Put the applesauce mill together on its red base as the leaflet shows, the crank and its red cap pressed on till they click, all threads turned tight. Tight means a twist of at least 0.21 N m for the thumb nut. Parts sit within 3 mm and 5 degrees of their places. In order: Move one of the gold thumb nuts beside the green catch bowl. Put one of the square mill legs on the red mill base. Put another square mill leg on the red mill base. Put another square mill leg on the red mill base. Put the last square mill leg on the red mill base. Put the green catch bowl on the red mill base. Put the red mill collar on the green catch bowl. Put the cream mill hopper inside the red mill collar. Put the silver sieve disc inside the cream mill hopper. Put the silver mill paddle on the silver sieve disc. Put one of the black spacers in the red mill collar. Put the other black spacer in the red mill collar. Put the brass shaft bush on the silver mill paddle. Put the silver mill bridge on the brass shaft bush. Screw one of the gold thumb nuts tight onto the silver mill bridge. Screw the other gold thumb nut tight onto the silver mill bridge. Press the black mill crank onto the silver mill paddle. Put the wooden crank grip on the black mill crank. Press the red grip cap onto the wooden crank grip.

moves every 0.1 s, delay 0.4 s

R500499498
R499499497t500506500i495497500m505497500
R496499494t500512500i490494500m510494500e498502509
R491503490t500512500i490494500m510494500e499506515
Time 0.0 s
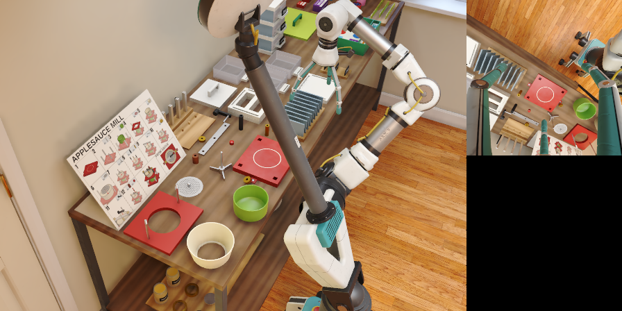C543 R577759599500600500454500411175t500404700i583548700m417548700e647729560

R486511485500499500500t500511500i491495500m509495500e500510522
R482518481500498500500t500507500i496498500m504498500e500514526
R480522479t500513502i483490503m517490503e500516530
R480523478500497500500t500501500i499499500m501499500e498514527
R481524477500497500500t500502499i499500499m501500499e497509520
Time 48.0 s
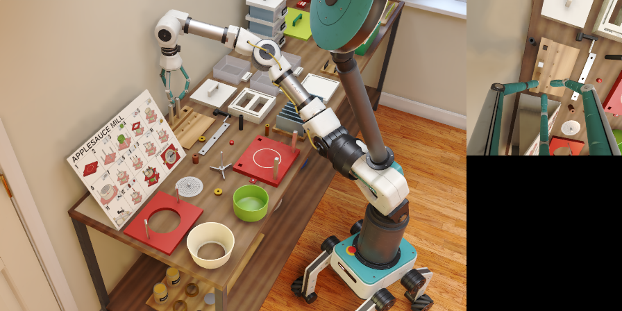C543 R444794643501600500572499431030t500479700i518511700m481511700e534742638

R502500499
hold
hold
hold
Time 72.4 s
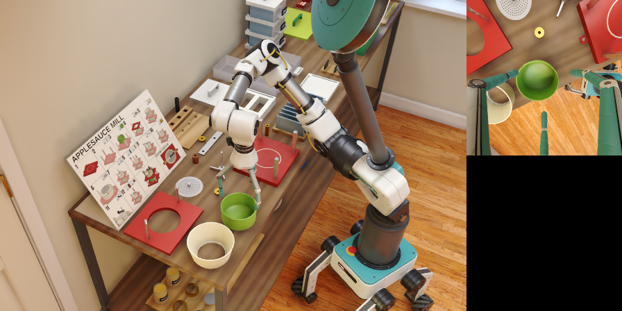C543 R510804527500600500600500506127t500430700i561535700m439535700e529730614

hold
hold
hold
hold
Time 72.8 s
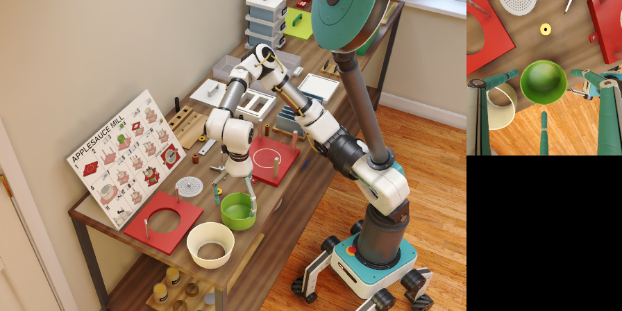C543 R507810524501600500600499506127t500430700i561535700m439535700e526732612

R501510500
R501520500499501501500
R501527500
R501525500t500501500i498499500m502499500
R502517500t500507500i493496500m507496500
R502510499t500500499i499499500m501499500
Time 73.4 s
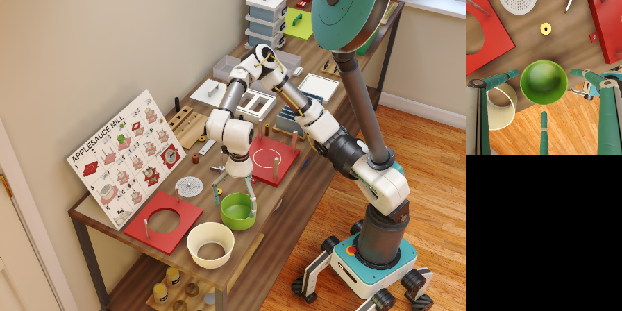C543 R507810524500600500600500506127t500430700i561535700m439535700e526732612

Rt500505500i493496500m507496500
Rt500502500i498499500m502499500
R501499500t500505500i496498500m504498500
Rt500501500
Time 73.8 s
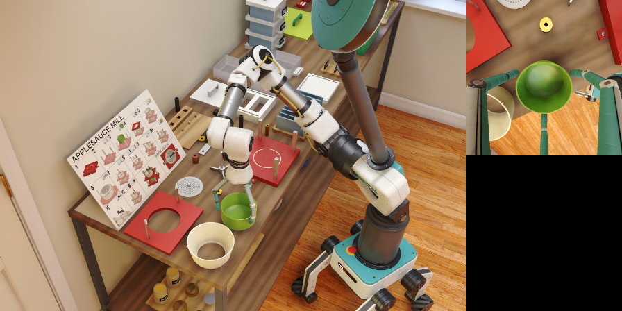C543 R507818524500600499600500505122t500433700i558534700m442534700e524734612

Rt500505500i492495500m508495500
Rt500510500i486492500m514492500
Rt500512500i484491500m516491500
hold
R502496500
R502486500
R503472502e503499504
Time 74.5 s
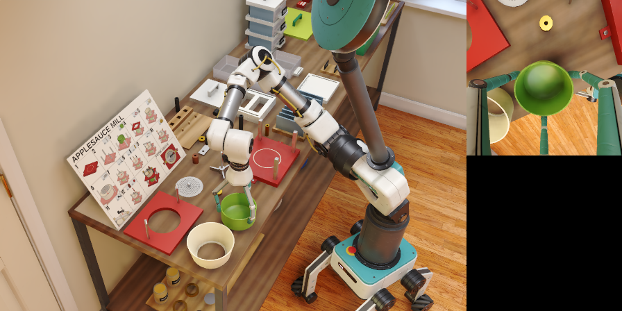C543 R507820524500600499600500505112t500437699i554531700m446531700e524734612

R507458509
R512448519
R518446531
R522448540
R525455548
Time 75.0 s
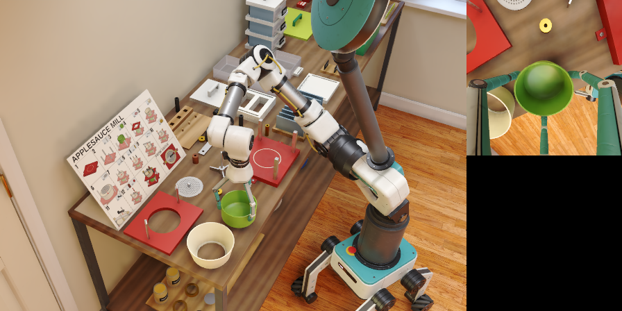C543 R507815525500600499600500505112t500437699i554531700m446531700e525733613

R525460553e518514545
R524465557e516521547
R523469560
R522474563
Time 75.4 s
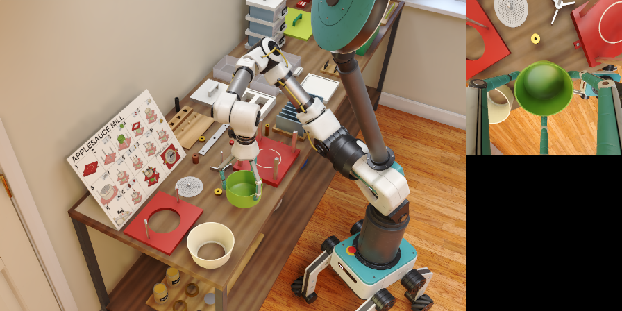C543 R512799534499600499600501505112t500437699i554531700m446531700e531732621

R522479565e517533546
R521486566e523534547
R521493566i484493500e528534546
R521502559e526535541
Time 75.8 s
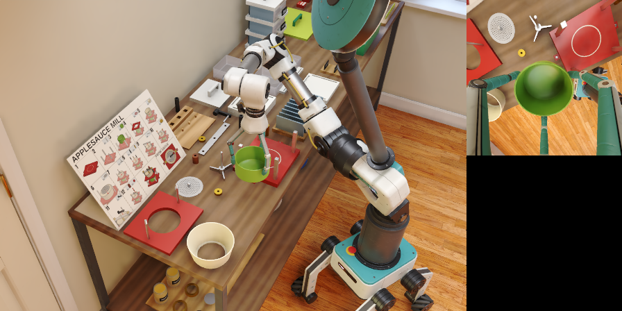C543 R519788553499600498600501505112t500437699i554531700m446531700e538737636

R520509550e522537536
R518515543e522535531
R517523537e523536529
R517530532e524538529
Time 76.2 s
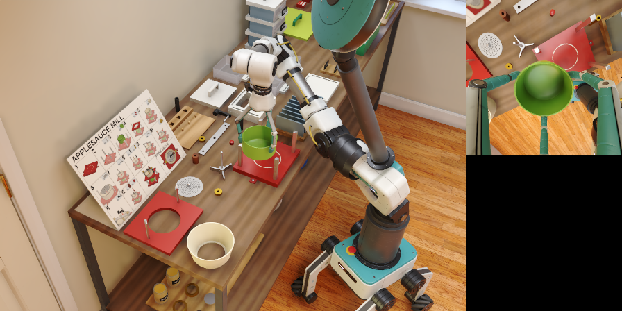C543 R526784574499600498600501505112t500437699i553531700m446531700e545747652

R516538527e524538526
R512547519e529532524
R509552512e537519520
R506548505i485492500m517492500e538507516
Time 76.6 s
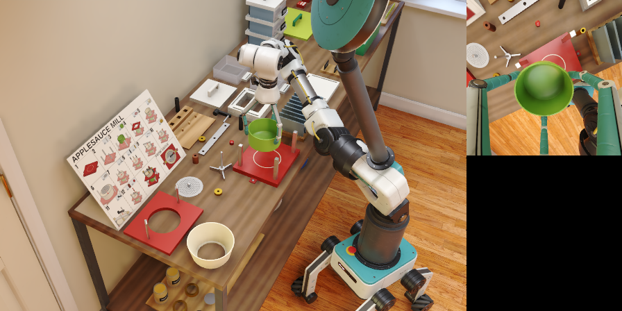C543 R531790588500600499600501505112t500438699i553531700m446531700e553758663

R504538502e533500511
R502523500e521498506
hold
hold
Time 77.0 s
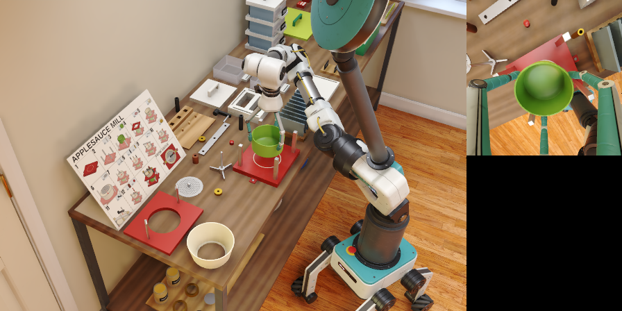C543 R534805594500600499600500505112t500438699i553531700m446531700e563767670

hold
hold
hold
hold
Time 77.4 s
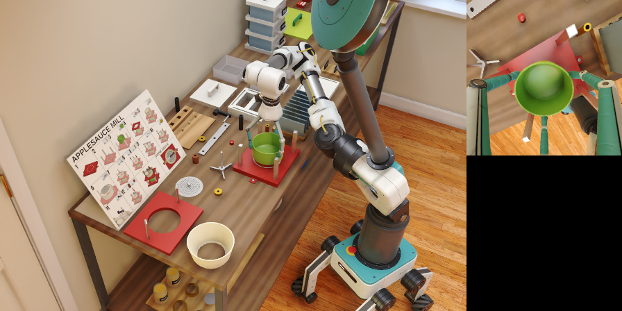C543 R535813595500600499600500505112t500438699i554531700m446531700e571767672

hold
hold
R501502500e504500502
R501506501e508498501
Re508497501
R501503500
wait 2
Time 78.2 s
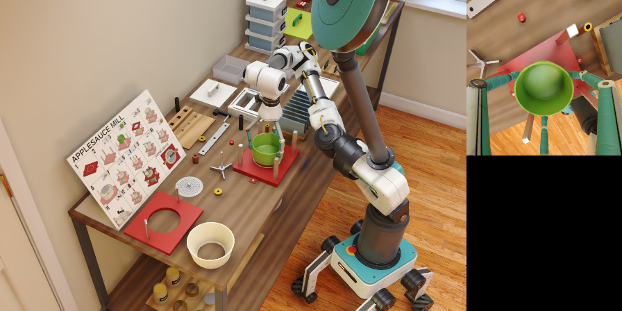C543 R535814595500600499600500505112t500438699i554531700m446531700e572766673

hold
Rt500505500i492496500m508496500
Rt500501500i500500501m500500501
Rt500499500i501500500m499500500
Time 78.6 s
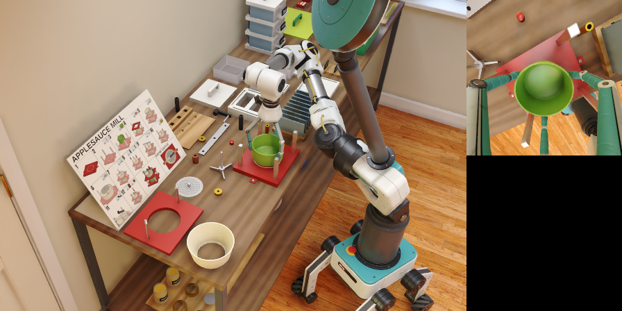C543 R535815595500600499600500505112t500438699i554531700m446531700e574765673

Rt500498500i501501500m499501500
Rt500498500i501501500m499501500
Rt500497500i502501500m498501500
Rt500493500i506503500m494503500
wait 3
R501492500e505493499
R501480500e512481495
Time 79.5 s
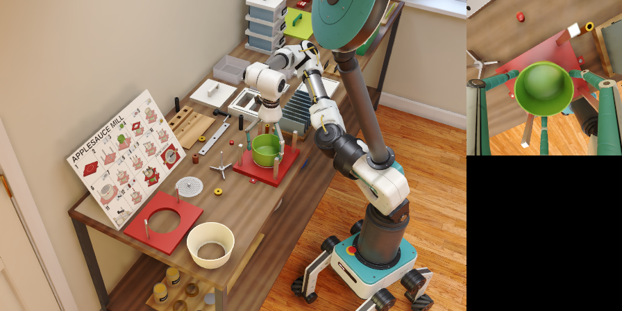C543 R535815595500600499600500505125t500430699i559534700m440535700e574765673

R501469499500499500500e516472492
R501463498e518466489
R496459493500497500500e510464485
R489453486500494500500e496462480
R479453475500492500500t500501500e480459473
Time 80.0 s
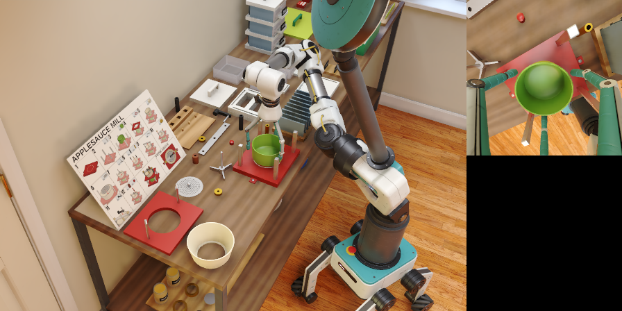C543 R535813595500600499600500505129t500428699i561535700m438536700e575763672

R469459463500490500500e468457466
R462471454500489500500t500505500i496498500m504498500e461457460
R457485448500488500500e457461456
R454497446499488501500t500506500i492495500m508495500e455466454
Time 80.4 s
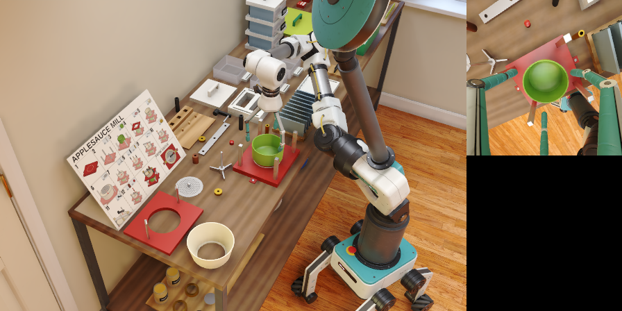C543 R534801594500600499600500508129t500428699i561535700m438536700e579751668

R452505446499489501500t500506500i496498500m504498500
R452510447499490501500t500510500i493496500m507496500
R451514448499491501500t500506500i496498500m504498500e449487453
R450515449499492501500t500508500i492495500m508495500e444498455
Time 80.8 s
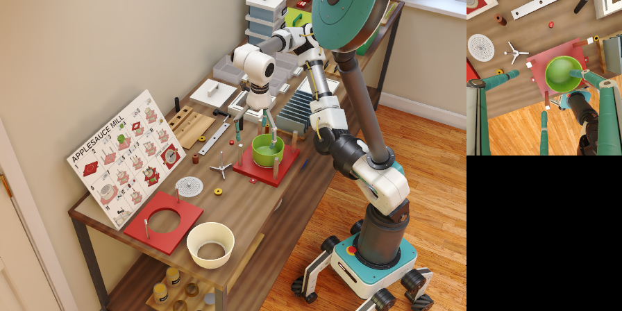C543 R522790581501600500598499519122t500433699i558534700m441534700e569736655

R448515450499493501500i491495500m509494500e440507456
R447514451499495501500t500505500i491494500m510494500e443510454
R446512452499496501500t500505500i496497500m504498500e445513452
R445510453499497501500t500505500i497498500m503499500e447517451
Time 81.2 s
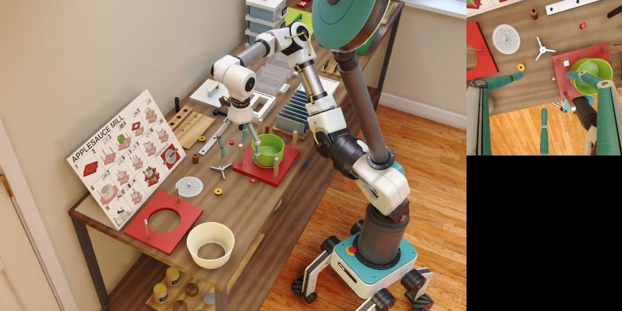C543 R507793564501600500595499531104t500443699i551530700m449530700e555727639

R444507454t500501500e450520449
R446505457500498501500t500505500i492496499m508495499e453524450
R451504461t500502500i499500500m501499500e461521451
R462505470e470519461
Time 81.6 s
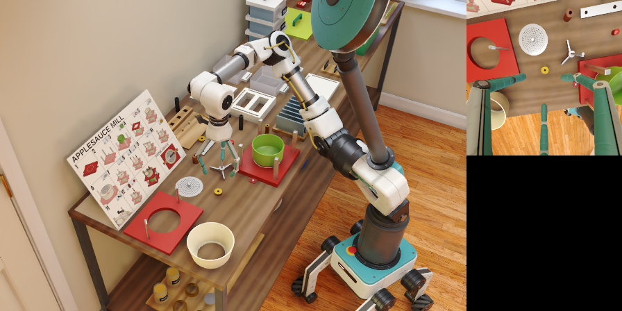C543 R489798549501600500593499537084t500449699i541524700m459524700e537728624

R476508481e480516476
R489509491e487513490
R496506497499500501500
R500502499
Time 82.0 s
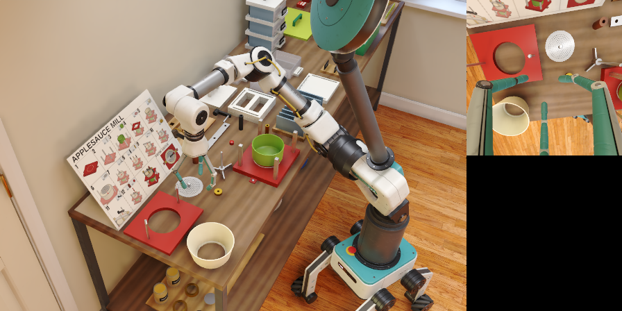C543 R471800535501600500592499539073t500455699i536521699m464521699e523734608

hold
hold
hold
hold
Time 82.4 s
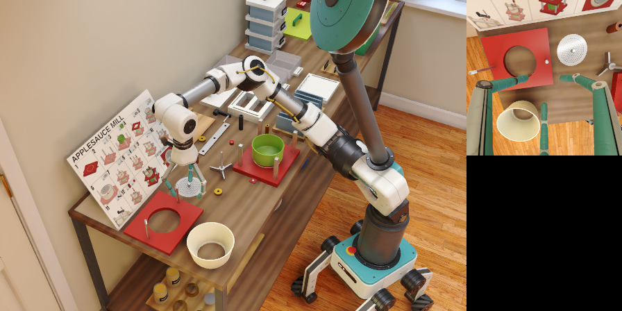C543 R465803530500600500592500539078t500454699i539523700m461523700e518737603

hold
R502511499
R503524498
R503538499501501500500
R502546499
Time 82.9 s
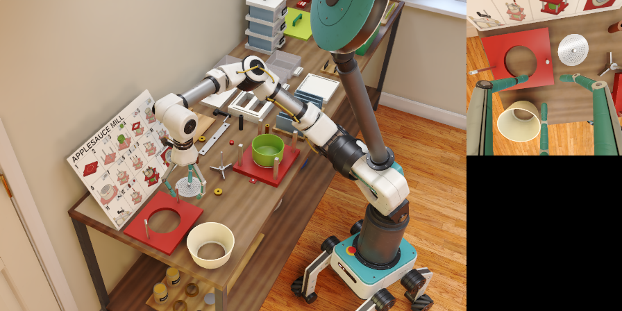C543 R465803530500600500592500539078t500454699i539523700m461523700e518738603

R502550500
R502550500500500500500
R502543500
R502533500t500503500i498498500m502499500
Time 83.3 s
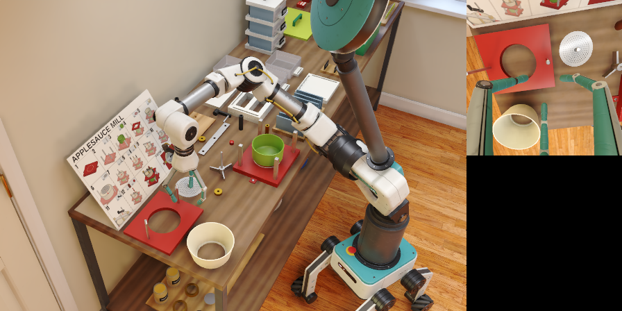C543 R465811530500600500592500539078t500454699i539523700m461523700e517739604

R501520500t500505500i496497500m504497500
R501511500t500505500i496497500m504497500
Rt500505500i495498500m504497500
Rt500500501i495498500m501500500
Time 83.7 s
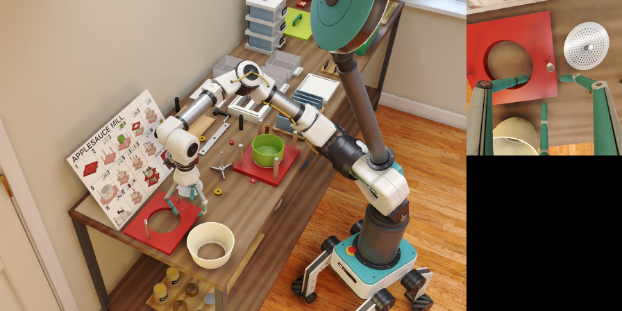C543 R465827530500600501592500539078t500454699i539523700m461523700e514743605

Rt500508499i490494498m510494498
Rt500526493i469481490m533481490
Rt500543486i450470478m552470478
Rt500547483i444466473m558466473
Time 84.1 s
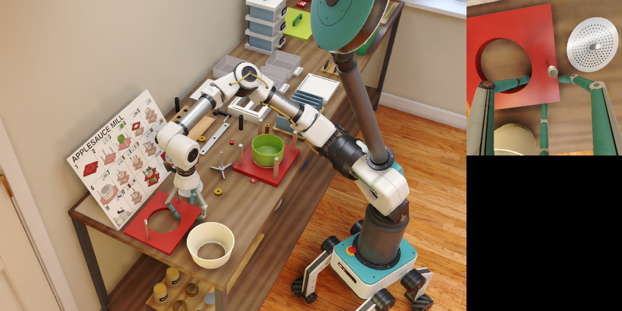C543 R465831530500600500592500539069t500459699i535520700m464521700e513745605

R502498500t500546484
Rt500545485
Ri446464473m556465473
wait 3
R500496499501500497500
R499495499503500493500e490511486
R498493498504500490500e485516478
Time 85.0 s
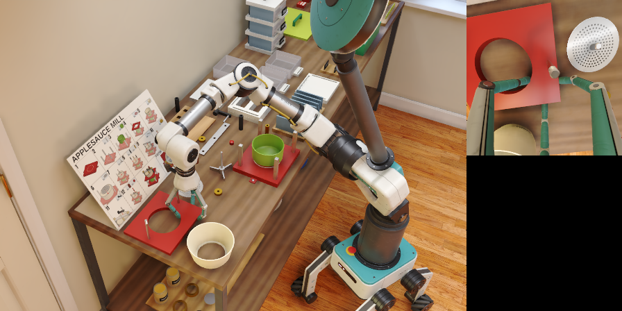C543 R465831530500600500592499539063t500462698i532520699m467521699e513745605

R498493498505500488500e483520475
R498494497505500487500i446463473m555463473e484520473
R498494498506500487500
R497495498506500486500
R497495498506500486500t500543487i446461472
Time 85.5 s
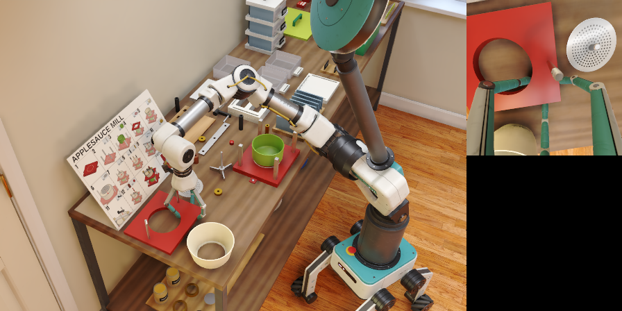C543 R465830530506600503592494539063t500463698i532521699m467521699e511747602

R497495497506499486500
R498496498506500487500e482533466
R499496499505500490500t500545486m553464474e485531475
Ri444465473m552466475
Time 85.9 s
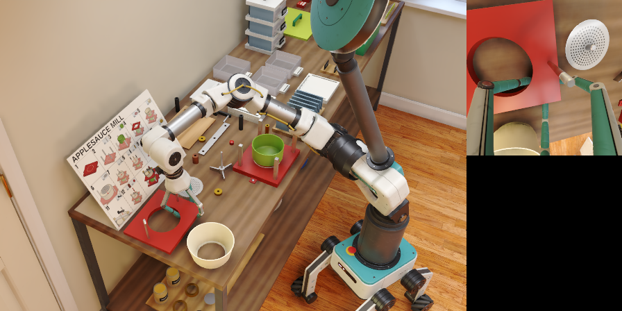C543 R465828530518598508590481538064t500463697i532521699m468522699e508751595

R503488501499500502500
R505481501497500507500
R506475501495500511500
R506474501495500512500
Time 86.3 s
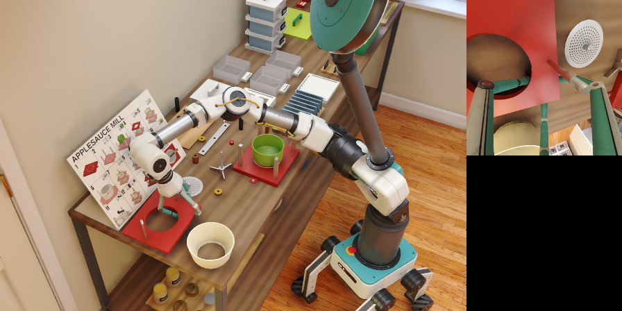C543 R464828529531594514587466537061t500462697i534518699m469518699e504758586

R504479500495500510500
R503486500497500507500
R501492500498500505500
hold
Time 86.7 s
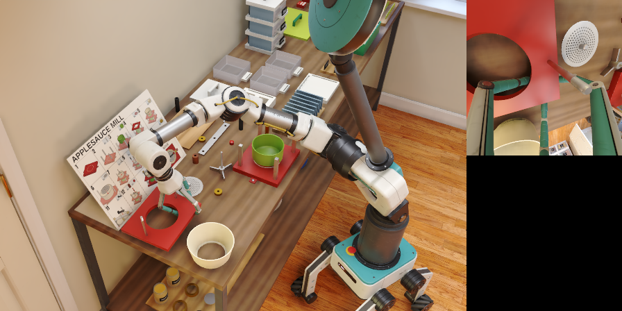C543 R465824530529595512587469537061t500462697i533518699m469518698e504756589

R502496500
hold
hold
hold
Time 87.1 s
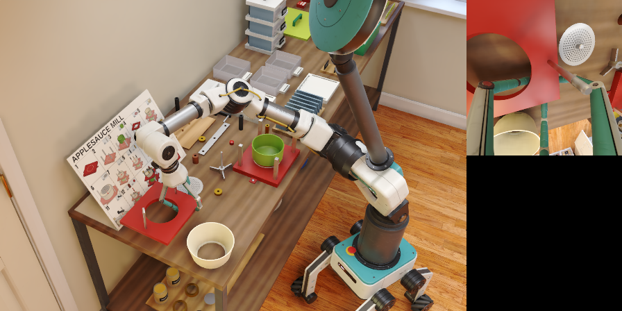C543 R465820530522597509589476538061t500462697i533518699m469518698e507753593

R502490500
R505484503
R517478510
R530474519e508493529
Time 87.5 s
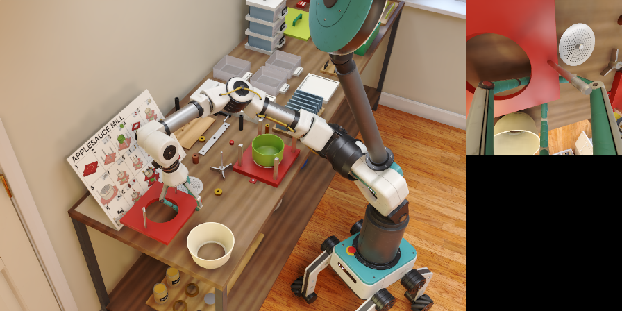C543 R465820530521597509590477538061t500462697i533518699m469518698e507752594

R542471528
R549469534t500544486i444467472m551466475
R553469537
R555469539500501501500
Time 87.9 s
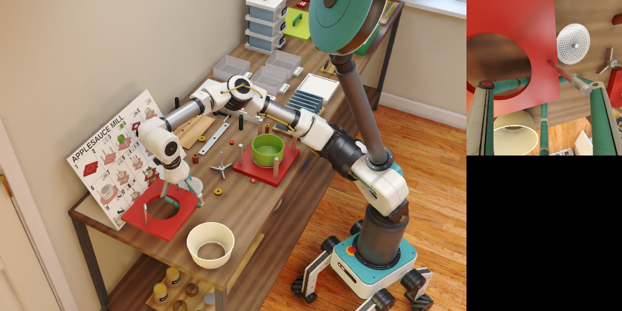C543 R467816531521597509590477538061t500462697i533518699m469518698e508751595

R555470540e525492547
R554470541e531486544
R555472543500500500500i446465473m553468475e538481542
R555473543500500500500e543481543
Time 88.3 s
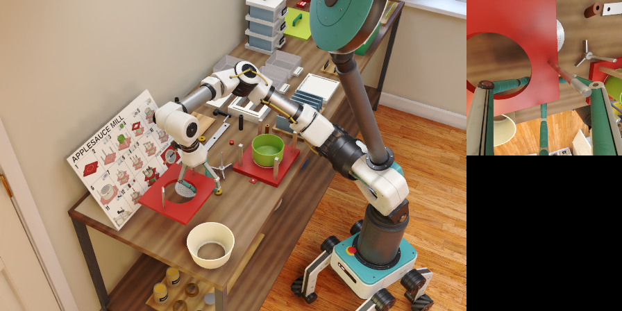C543 R482808542520598509590478538061t500462697i532518698m468517699e513748610

R555477544e544486543
R555479545500500500500e546490542
R555482546e549493542
R556485546e554494541
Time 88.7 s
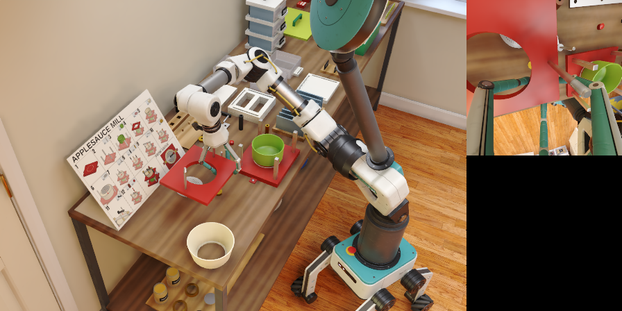C543 R499799555521597509590477537061t500462697i532518698m468517699e523743625

R556489546500500501500e558496540
R557492546e564497537
R556495546500500501500e568499535
R557498546e569506534
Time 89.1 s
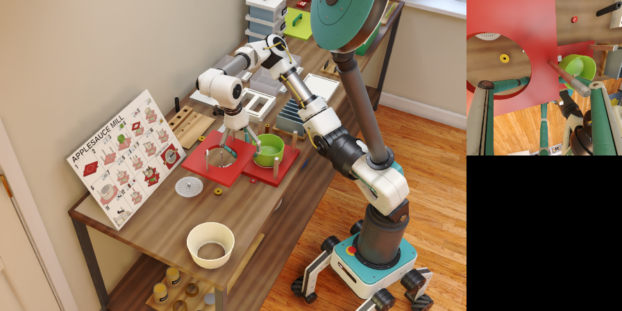C543 R516794570522597510590476537061t500462697i532518698m469517699e539739639

R557501546e572512532
R556504545e565523532
R552506541500501501500e555531530
R545507535e542534527
